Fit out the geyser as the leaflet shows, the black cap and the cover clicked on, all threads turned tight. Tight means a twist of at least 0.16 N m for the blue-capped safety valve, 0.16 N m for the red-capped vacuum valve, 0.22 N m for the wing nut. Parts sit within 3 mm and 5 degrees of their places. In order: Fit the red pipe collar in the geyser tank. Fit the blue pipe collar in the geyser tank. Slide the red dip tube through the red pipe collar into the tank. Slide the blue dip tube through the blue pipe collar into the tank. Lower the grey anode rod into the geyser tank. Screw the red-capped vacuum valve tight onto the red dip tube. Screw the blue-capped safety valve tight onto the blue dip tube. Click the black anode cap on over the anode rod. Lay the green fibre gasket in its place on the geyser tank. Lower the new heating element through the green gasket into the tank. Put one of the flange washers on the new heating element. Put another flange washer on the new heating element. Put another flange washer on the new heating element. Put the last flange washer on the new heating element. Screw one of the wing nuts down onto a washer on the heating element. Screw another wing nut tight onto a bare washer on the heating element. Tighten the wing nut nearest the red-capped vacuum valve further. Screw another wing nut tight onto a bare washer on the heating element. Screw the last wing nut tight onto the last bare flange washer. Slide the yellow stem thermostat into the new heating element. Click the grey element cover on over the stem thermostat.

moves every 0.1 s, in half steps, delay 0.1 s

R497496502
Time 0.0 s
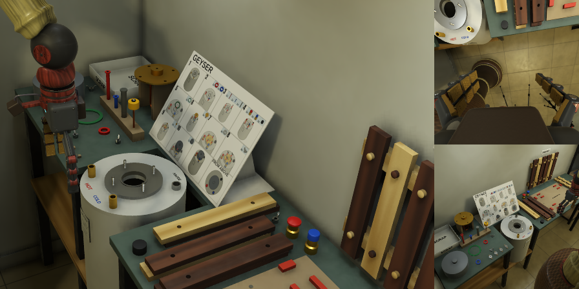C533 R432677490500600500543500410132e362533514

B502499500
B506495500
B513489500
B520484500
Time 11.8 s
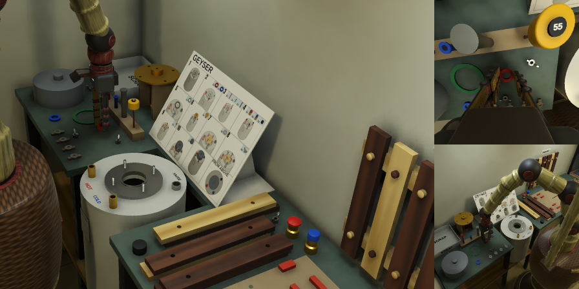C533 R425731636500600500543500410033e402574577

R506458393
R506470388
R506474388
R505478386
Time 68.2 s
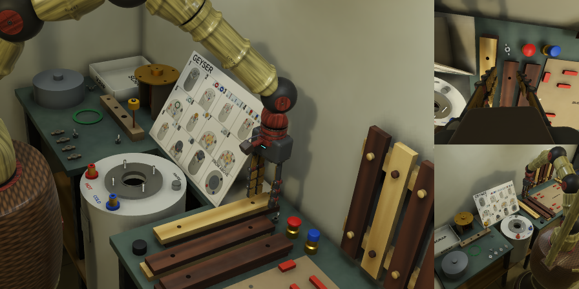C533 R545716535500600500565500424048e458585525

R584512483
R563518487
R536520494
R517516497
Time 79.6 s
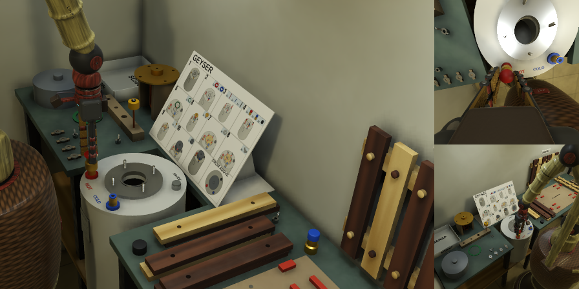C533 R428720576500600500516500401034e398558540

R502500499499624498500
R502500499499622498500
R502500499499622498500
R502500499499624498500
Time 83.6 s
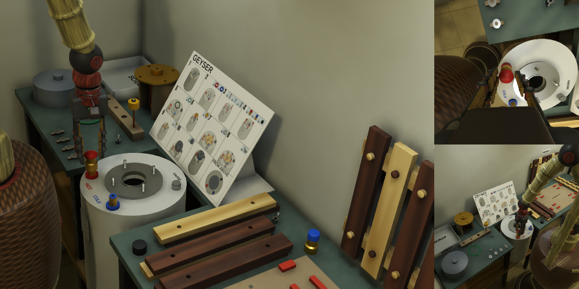C533 R428721576500600500587500550042e398558541

R500498496500376500500
R498496497500378500500
R499496498500378500500
R499496498500376500500
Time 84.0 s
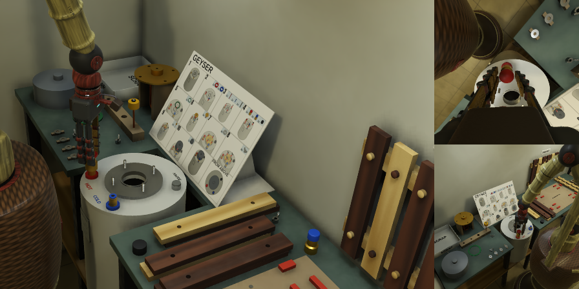C533 R428721576500600500515500599042e398558541

R499498498501384502488
R499498498501426502500
R501496497500472500500
hold
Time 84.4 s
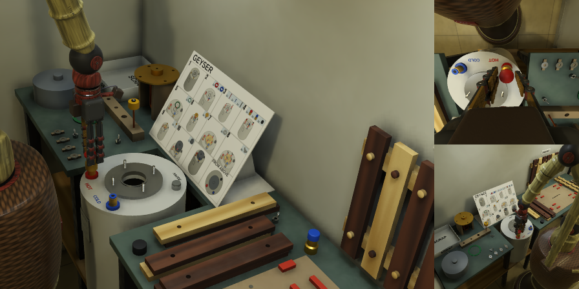C533 R428721576500600500443500582042e398558541

hold
hold
hold
hold
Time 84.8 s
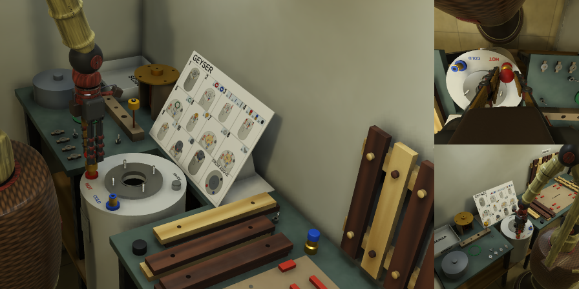C533 R428721576500600500441501581035e398558541

R501498497500500500494
hold
R501498497500508500500
R501498497500550500500
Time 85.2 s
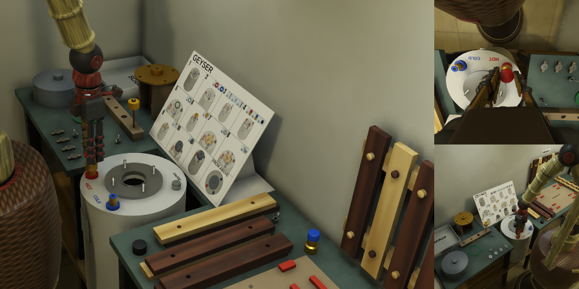C533 R428721576500600500441500581034e398558541

R501498497500596500500
R499498498500620500500
R499498498500624500500
R499498498502624499500
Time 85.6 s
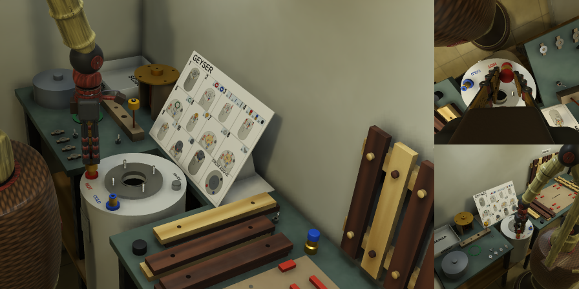C533 R428721576500600500506500600034e398558541

R499498498499624498500
R499498498499622498500
R500498500502622499500
R500498500502624499500
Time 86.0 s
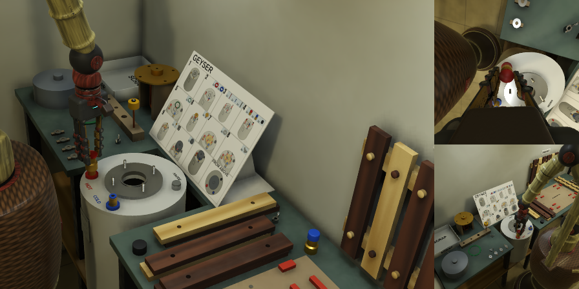C533 R428721576500600500581500558034e398558541

R500498500502624499500
R500498500502624499500
R500498500501624497500e496504498
R503498501501624497500
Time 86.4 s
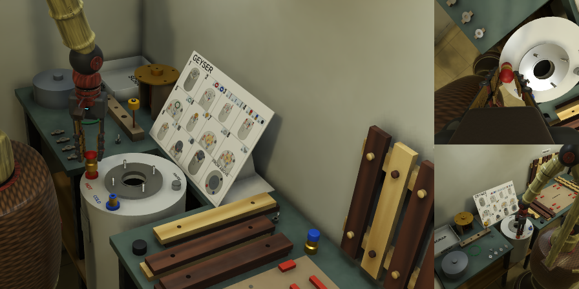C533 R428721576500600500599500484034e399558541

R503498501501624497500
R503498501501624497500
R503498501499622498500
R503498501499622498500
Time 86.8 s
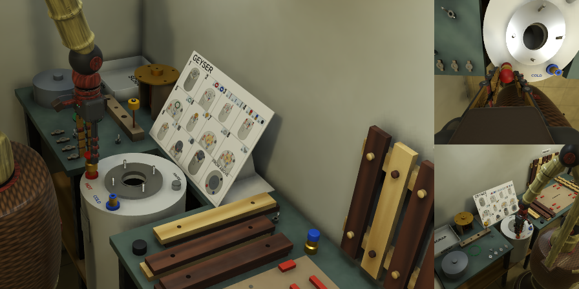C533 R428721576500600500548500413034e398558540

R503498498499624498500
R503498498499624498500
R503498498499624498500
R503498498499622498500
